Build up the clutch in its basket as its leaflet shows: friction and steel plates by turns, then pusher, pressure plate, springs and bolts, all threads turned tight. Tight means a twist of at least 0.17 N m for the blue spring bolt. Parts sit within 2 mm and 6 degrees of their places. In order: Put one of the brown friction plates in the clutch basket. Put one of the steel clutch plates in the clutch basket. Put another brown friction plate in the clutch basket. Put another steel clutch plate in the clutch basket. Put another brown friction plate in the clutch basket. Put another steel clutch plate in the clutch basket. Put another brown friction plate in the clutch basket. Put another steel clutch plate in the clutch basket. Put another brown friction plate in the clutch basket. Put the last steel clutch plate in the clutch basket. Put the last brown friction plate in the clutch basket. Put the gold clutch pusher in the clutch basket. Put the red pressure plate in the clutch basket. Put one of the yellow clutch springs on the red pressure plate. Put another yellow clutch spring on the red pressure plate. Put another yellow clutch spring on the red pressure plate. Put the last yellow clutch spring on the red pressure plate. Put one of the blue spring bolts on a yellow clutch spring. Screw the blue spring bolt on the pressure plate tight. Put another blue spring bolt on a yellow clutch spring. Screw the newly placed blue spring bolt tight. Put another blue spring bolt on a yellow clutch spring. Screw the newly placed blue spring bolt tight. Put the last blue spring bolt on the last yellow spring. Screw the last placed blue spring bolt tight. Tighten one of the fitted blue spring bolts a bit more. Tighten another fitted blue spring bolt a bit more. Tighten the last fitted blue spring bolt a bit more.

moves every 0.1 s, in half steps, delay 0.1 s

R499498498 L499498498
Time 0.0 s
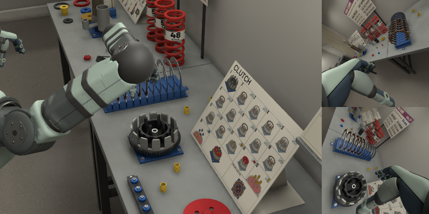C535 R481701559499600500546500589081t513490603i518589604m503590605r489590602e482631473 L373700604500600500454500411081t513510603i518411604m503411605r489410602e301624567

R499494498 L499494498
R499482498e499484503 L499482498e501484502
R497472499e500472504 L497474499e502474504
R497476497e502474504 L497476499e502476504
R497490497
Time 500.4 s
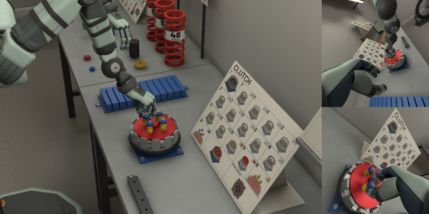C535 R482738574499600500592501460015t514526604i520554605m505553605r492536547e443627567 L458704631504596474424520562029t513482605i520440605m505440606r492466555e388623688

R501496497499610498500
R501496497497612499500
R501498497497612499500
R501498497500604500500t502511497i499495499m500497499
R501496497500564500500t501504499i500499500m500499500
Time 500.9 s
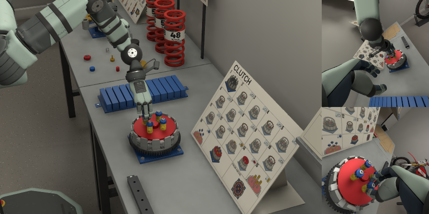C535 R483738575500600500511500401015t513526604i520553605m505553604r492536547e447640575 L458704631504596474424520562029t513482605i520440605m505440606r492466555e388623688

R499496498500522500500t500499500i500501500m500501500
R498494496
Rt501499500i500501500
R499496498i500501500m500501500
R499496498500492500500t501498500i500503500m500503500
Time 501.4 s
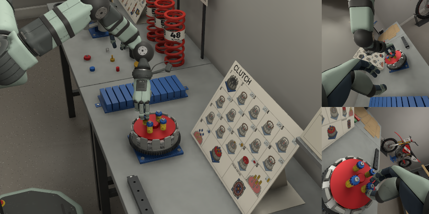C535 R483737575500600500492500400019t513523604i520555605m505554605r492536547e448641575 L458704631504596474424520562029t513482605i520440605m505440606r492466555e388623688

R499492498500456500500t501497500i500503500m500504500
R497492499500418500500
R495494498500400500500t500498500i500502500m500502500r500499503
R497496497500396500500t499499500m500502500r500499504
R499500498501398502500t499499500r500499504
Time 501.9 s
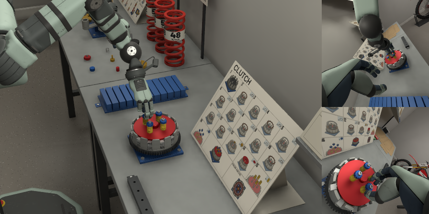C535 R483735574500600500544500410025t514520604i520558605m505558605r492536547e444632573 L458704631504596474425520562029t513482605i520440605m505440606r492466555e388623688

R499504498501398502500i500501500r500499505
R499506498502400499500r500499504
R499506498502402499500r500499504
R497508497500408500500e514486426
R498508496500412500500e507490447
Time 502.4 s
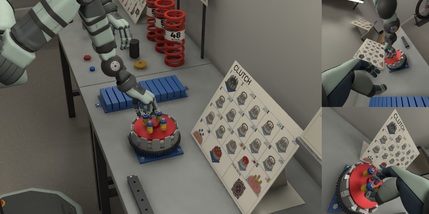C535 R482737574499600500600501495027t513519604i520559605m505559605r492534555e444623556 L459704631504596474424520562029t513482605i520440605m505440606r492466555e388623688

R501504497502434499500e504496468
R502498499502468499500
hold
hold
hold
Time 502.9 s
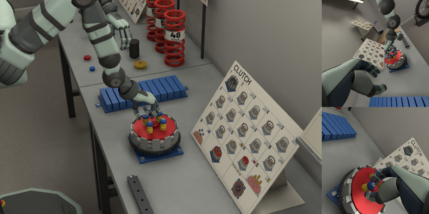C535 R483738574500600500594500534028t513519604i520559605m505559605r492534556e444622552 L459704631504596474424520562029t513482605i520440605m505440606r492466555e388623688

hold
hold
R498502501
hold
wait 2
R497494499501514493500m500500501
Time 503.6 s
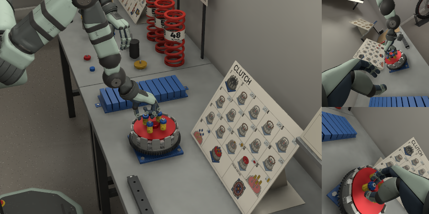C535 R483738574500600500594500533027t513519604i520559605m505559605r492534556e444622552 L459704631504596474424520562029t513482605i520440605m505440606r492466555e388623688

R496492500503526488500
R496494502503520492500
Rt500502500i500499500m500498500
Rt500505500i500495500m500495500
Rt500508500i500492500m500494500
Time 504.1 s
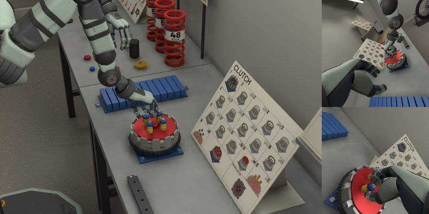C535 R482737575505600502598495521027t513520604i520559605m505559606r492534556e443622558 L458704631504596474424520562029t513482605i520440605m505440606r492466555e388623688

Rt500504500i500491500m500494500
Rt500504500i500495500m500494500
Rt500505498i499498499m500497498
Rt501516495i498494497m500493496r500500498
Rt502524490i497489496m500489494
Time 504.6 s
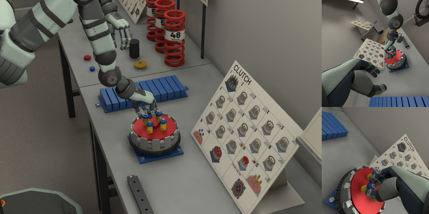C535 R483737574505600501598495521016t513525604i521553605m505553606r492534556e443622558 L459704631504596474424520562029t513482605i520440605m505440606r492466555e388623688

Rt502519493i498491497m500491496r500500497
hold
Rt501517494r500500498
R499498498499508498500r500500498
R499498498499516498500
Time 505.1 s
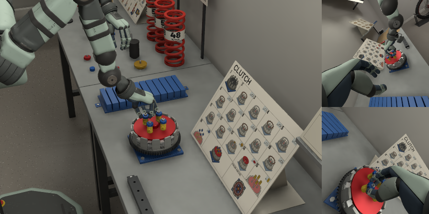C535 R483737574505600502598495520014t513526604i520553605m505553605r492534552e443622558 L459704631504596474424520562029t513482605i520440605m505440606r492466555e388623688

R497498499500520500500r500500498
R499498498500520500500
R499498498500518500500t502517494m499490496r500500498
R499498498500518500500
R499498498500520500500
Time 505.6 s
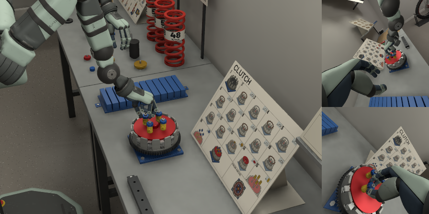C535 R482737575505600500600495502014t512526604i520553605m505553605r492534549e441623565 L458704631504596474424520562029t513482605i520440605m505440606r492466555e388623688

R499498498500520500500m500491496r500501499
R499498498500518500500r500501499
R499498498499518498500r500501499
Rr500501499
hold
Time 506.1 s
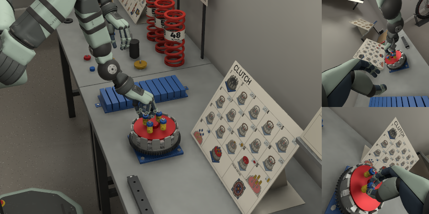C535 R482737575505600499599494485014t512526604i520553605m505553605r492535548e438624572 L458704631504596474424520562029t513482605i520440605m505440606r492466555e388623688

Rt503519493i499490497m500490496r500501499
Rt503522491i498489496m500489495
R498498496500502500500t504525489i498487495m499487494
R499498498500508500500m499487494
R499496498500512500500
R499496498502514499500i497488496
R499498498502516499500
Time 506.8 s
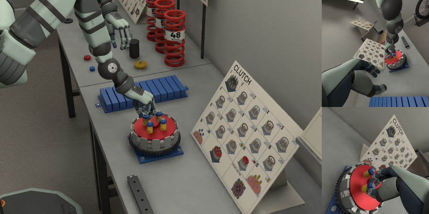C535 R482737575505600499598495480013t512527604i521552605m504553605r492536547e438625573 L458704631504596474424520562029t513482605i520440605m505440606r492466555e388623688

R499498498500516500500
R499498498500516500500e506506499
R498498496500516500500e510506493
R498498496500514500500e508506494
R498496496500514500500
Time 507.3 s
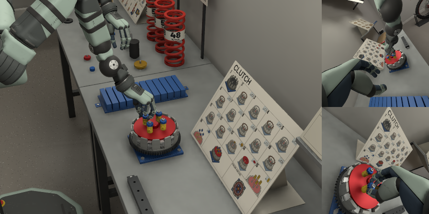C535 R483737575505600499594495465014t512527604i520552605m504553605r492536547e438626574 L458704631504596474424520562029t513482605i520440605m505440606r492466555e388623688

R497496497500516500500
R497498499499516498500
R499498498500514500500
R498496496500508500500
hold
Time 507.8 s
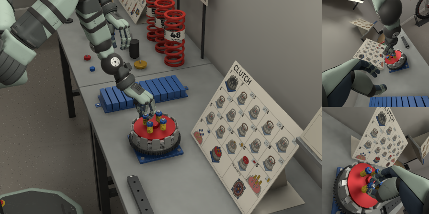C535 R483737575505600498588495452014t512527604i520552605m504553605r492536547e438627576 L458704631504596474424520562029t513482605i520440605m505440606r492466555e388623688

hold
R497498497500508500500
R497498497500514500500
R498496496500514500500
R498498496500514500500
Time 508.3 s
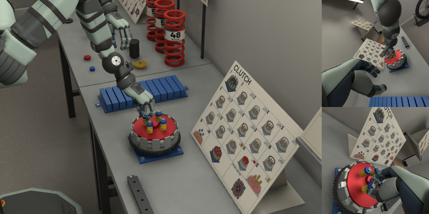C535 R483737575505600498585495447014t512527604i520552605m504553605r492536547e438628577 L459704631504596474424520562029t513482605i520440605m505440606r492466555e388623688

R497498497500516500500
R497496497500516500500
R497498497500516500500
R497498497500516500500
R497496497500516500500
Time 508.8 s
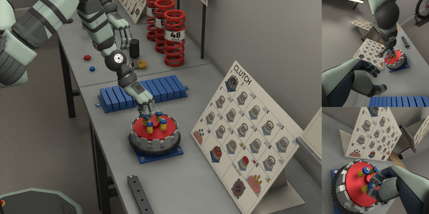C535 R483737575504600497576495436014t511527604i520552605m504553605r492536547e438629578 L459704631504596474424520562029t513482605i520440605m505440606r492466555e388623688

R499498498500516500500t507524490i498487495
R499498498500514500500
R497496499500514500500
hold
hold
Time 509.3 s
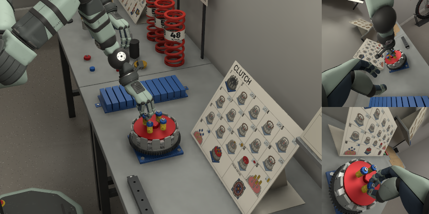C535 R482737575504600496566495426013t510527604i521552605m504553605r492536547e439630579 L458704631504596474424520562029t513482605i520440605m505440606r492466555e388623688

Rt509525489
hold
hold
Ri496487494
R499496498
R499494498
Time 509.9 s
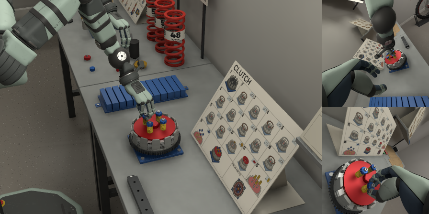C535 R482737575504600496566495425013t510527604i521552605m504553605r492536547e439631579 L459704631504596474424520562029t513482605i520440605m505440606r492466555e388623688

hold
hold
R499494498500504500500
R499494498500508500500t510525489
R499496498500508500500
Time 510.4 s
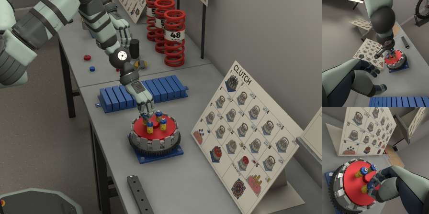C535 R483737575503600496565495424014t511527604i519553605m504553605r492536547e439630579 L459704631504596474424520562029t513482605i520440605m505440606r492466555e388623688

R497496499499508498500
R499496498501508497500
R499496498502508499500
R499494498500508500500
R499496498500508500500
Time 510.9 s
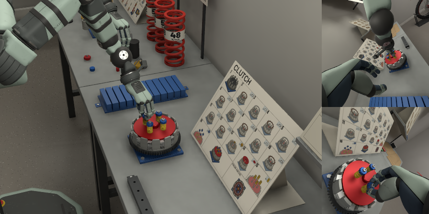C535 R483737575503600496559495420014t512527604i519553605m504552605r492536547e439631579 L458704631504596474424520562029t513482605i520440605m505440606r492466555e388623688

R499496498500508500500
R497496499500508500500
R497496497500506500500t502524490
R497496497500506500500
Rt493516493i500490497m500487494
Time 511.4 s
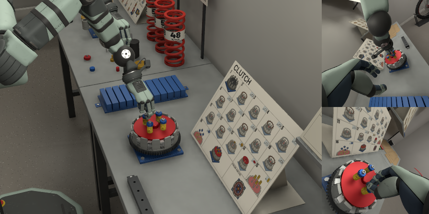C535 R484736574504600496554494416000t523541599i518547603m504550604r492536547e439632579 L459704631504596474424520562029t513482605i520440605m505440606r492466555e388623688

Rt494508496i500492498
Rt495508496
Rm501492496
Rt496506497i499491497
Rt494499500i500496498m500497498r500499502
Rt493486505i501504501m500506501r500499504
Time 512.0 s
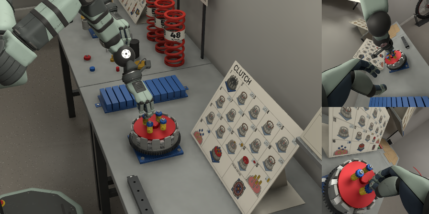C535 R483736573503600495552494415000t521543598i519549604m505547603r492536547e440632579 L459704630504596474424520562029t513482605i520440605m505440606r492466555e388623688

Rt492477506i501510501m500512502r500498508
Rt492474506i501510501m501513502
Rt491471505m501508501
Rt490472504r500500502
Rt492476502
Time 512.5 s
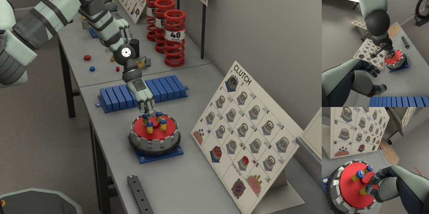C535 R483736575503600496553495415024t514523603i520559605m506560605r492534555e439631579 L458704631504596474424520562029t513482605i520440605m505440606r492466555e388623688

Rt499498501
R497500499500500500500t503507500
Rt503510500
R497498499t502506500
hold
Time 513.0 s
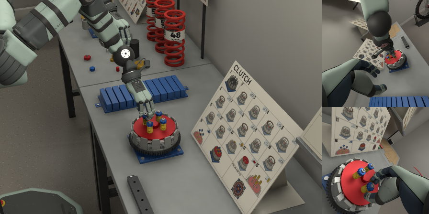C535 R483737575503600496553495415030t512517605i520560605m506560605r492534556e439632580 L458704631504596474424520562029t513482605i520440605m505440606r492466555e388623688

hold
hold
R499500498
R498502496
hold
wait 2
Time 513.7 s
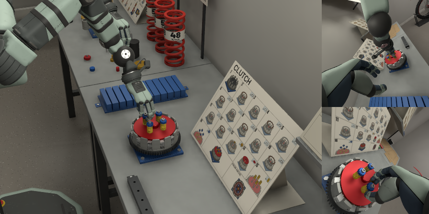C535 R483737575503600496553495415028t512519605i520560605m506560605r492534556e440632579 L458704631504596474424520562029t513482605i520440605m505440606r492466555e388623688

R497498499500468500500
R497498497500436500500
R496498495500426500500
R497500497500426500500
R499500498500426500500
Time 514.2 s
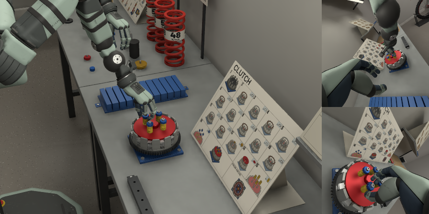C535 R482737574505600497589495454028t512519605i520560605m506560605r492534556e438627576 L458704631504596474425520562029t513482605i520440605m505440606r492466555e388623688

R501500497500426500500
R500500496500426500500
R498500496500426500500
R498500496501428502500e522490414
R498498496501432502500e518496425
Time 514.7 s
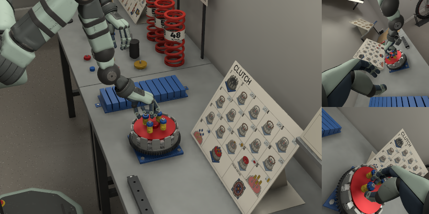C535 R482738574505600500599495516028t512519605i520560605m506560605r492534556e443623561 L459704631504596474424520562029t513482605i520440605m505440606r492466555e388623688

R500496500502454499500
Rt500501500i500499500m500499500
R497500499500496500500t500505500i500495500m500496500
Rt500508500i500492500m500492500
Rt500505500i500494500m500490500
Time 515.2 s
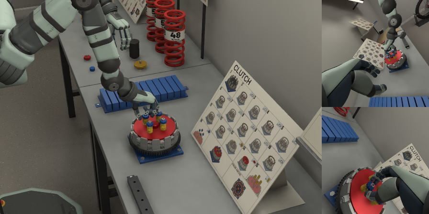C535 R483737574505600502591494542023t512522605i520557605m506558605r492534556e445623549 L459704631504596474424520562029t513482605i520440605m505440606r492466555e388623688

Rt500505500m500495500
Rt500504499i499497499m499499499
Rt502515495i499492498m499495497r500500498
Rt503524490i498487496m499490495
Rt503527488i498485494m499487494r500500497
Ri497484494
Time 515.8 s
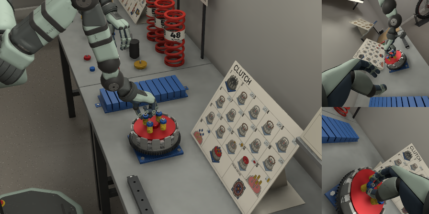C535 R483737574505600502591494542014t513527604i521554606m505553605r492534554e445623549 L458704631504596474424520562029t513482605i520440605m505440606r492466555e388623688

Ri497483494r500500498
R498498501500506500500r500500498
R498498501500510500500r500500498
R498498501500512500500
R498498501500514500500m501489495r500500498
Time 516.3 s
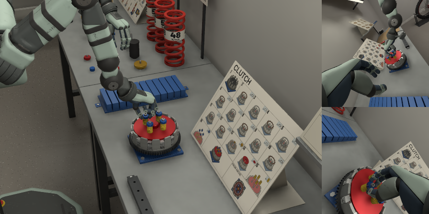C535 R483737574505600502593495537013t512527604i521553606m504551604r492534551e445622551 L459704631504596474424520562029t513482605i520440605m505440606r492466555e388623688

R498498501500514500500
R498498501499514498500
R498498501499512498500t504526488r500501498
R498498501500512500500
R498498501500514500500
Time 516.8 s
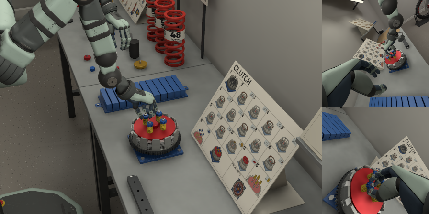C535 R483737574506600501597494525013t511527604i522553605m505552605r492535548e443622557 L459704631504596474424520562029t513482605i520440605m505440606r492466555e388623688

R498498501500514500500
R498498501500514500500t507526489i496485494r500501499
R500498500500514500500
R499498498500514500500
R497498499500512500500
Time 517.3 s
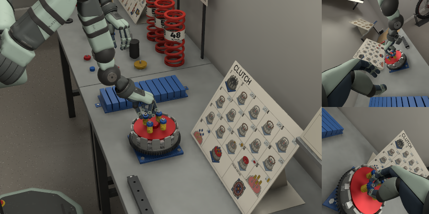C535 R483737574505600501599495511012t509527604i521552605m506552605r492536547e441622563 L458704631504596474424520562029t513482605i520440605m505440606r492466555e388623688

R499498498500508500500t509525490i496486495m499489495
hold
hold
R499498498500504500500t511525490
R499498498500506500500
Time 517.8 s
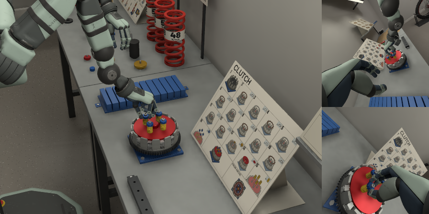C535 R483737574505600500600495506013t508527604i521552605m505552605r492536547e440623566 L458704631504596474424520562029t513482605i520440605m505440606r492466555e388623688

R497498499500508500500t512524490
R498498501502508499500m499491496
R496498502500506500500
R496498502500506500500
R498498501500508500500
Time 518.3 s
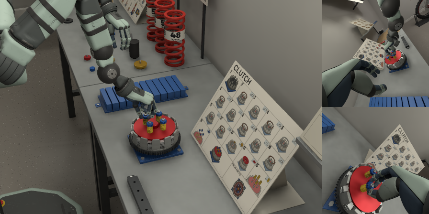C535 R483737574505600500600495500012t510527604i520553606m504550604r492536547e440623568 L459704631504596474424520562029t513482605i520440605m505440606r492466555e388623688

R498498501500508500500
R499498503502508499500
R499498503502508499500
R499498503500506500500t511523490m501494497
R499498503500506500500
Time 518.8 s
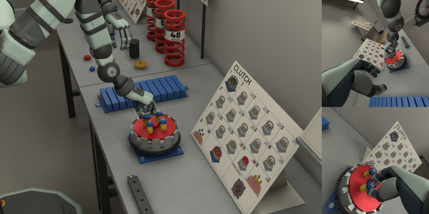C535 R483737574505600500600495493012t510527604i520553606m504550604r492536547e439624570 L458704631504596474424520562029t513482605i520440605m505440606r492466555e388623688

hold
hold
R497498503500504500500t512524490i497484493m499493497
R497498503500508500500
R497498503500508500500
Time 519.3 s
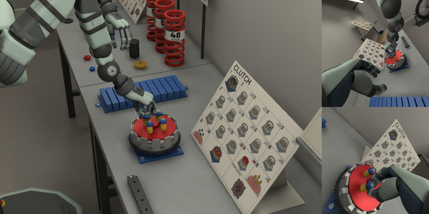C535 R483737574505600499599495489012t510527604i521553606m505550604r492536547e438624572 L459704631504596474424520562029t513482605i520440605m505440606r492466555e388623688

R497498503502508499500t513525489i497483493
R499498503502508499500
R498496505500508500500t513526488i496482492
R499496507
Rt512525489i496481492m500497499
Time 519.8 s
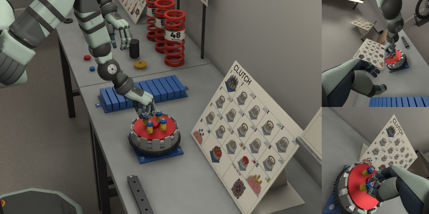C535 R482737573505600499598495482010t511528604i520554605m505547603r492536547e437624574 L459704630504596474424520562029t513482605i520440605m505440606r492466555e388623688

hold
Rt512526488
Rt510520492i499486495m500498499
Rt504507499i500495499m500499500
Rt500499500i499500500m500501500
Ri499501500
Rt501500500m500501500
Rt502500500i500501500m500501500
Rt502498500i500503500m500503500
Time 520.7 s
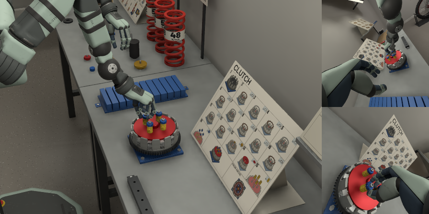C535 R483737574505600499598495482015t509525604i519556606m504549604r492536547e437624574 L459704631504596474424520562029t513482605i520440605m505440606r492466555e388623688

Rt503493499i500507499m500509500r500499502
Rt503493500i501505500m501511501r500498505
Rt502495500m501510501r500498505
R497500499500496500500t501499500i501499500m501504501r500499505
R497500499500468500500t500501500m500500501r500500504
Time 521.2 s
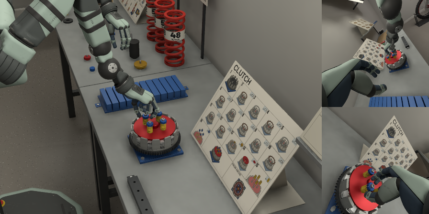C535 R483737575505600499598495483031t513518604i520561606m505561605r492534552e437624574 L458704631504596474424520562029t513482605i520440605m505440606r492466555e388623688

R497500497500440500500r500500503
R498500494500432500500i500499500r500500502e532490408
R500500496500434500500e528496407
R501498497502456499500
Ri500499500m500498500
